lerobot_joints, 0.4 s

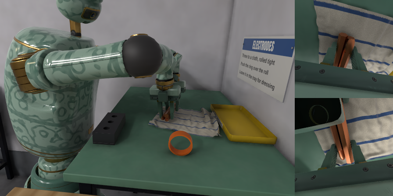R joints 117 21 -102 108 119 -88 38, 485 -29 888, 11 8 -99, 96 -28 9, 34. L joints 106 27 -90 103 121 -100 1, 512 60 888, 6 -12 -99, 96 -28 9, 33. Torso joints 207. Base. Camera 446 -752 1184, -5 95 -30, 100 6 3
{"right_j1.pos": 117.2, "right_j2.pos": 20.8, "right_j3.pos": -102.2, "right_j4.pos": 107.6, "right_j5.pos": 118.8, "right_j6.pos": -88.3, "right_j7.pos": 38.0, "right_grip.pos": 31, "left_j1.pos": 105.9, "left_j2.pos": 26.9, "left_j3.pos": -89.7, "left_j4.pos": 103.0, "left_j5.pos": 120.6, "left_j6.pos": -100.1, "left_j7.pos": 0.7, "left_grip.pos": 30, "t1.pos": 206.6, "forward.pos": 0.0, "left.pos": 0.0, "turn_left.pos": 0.0}

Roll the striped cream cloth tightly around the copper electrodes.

{"right_j1.pos": 118.6, "right_j2.pos": 20.0, "right_j3.pos": -102.8, "right_j4.pos": 112.0, "right_j5.pos": 116.9, "right_j6.pos": -87.7, "right_j7.pos": 42.5, "right_grip.pos": 20, "left_j1.pos": 106.2, "left_j2.pos": 29.5, "left_j3.pos": -89.9, "left_j4.pos": 109.3, "left_j5.pos": 118.2, "left_j6.pos": -98.7, "left_j7.pos": 4.4, "left_grip.pos": 20, "t1.pos": 206.8, "forward.pos": 0.1, "left.pos": 0.0, "turn_left.pos": 0.0}
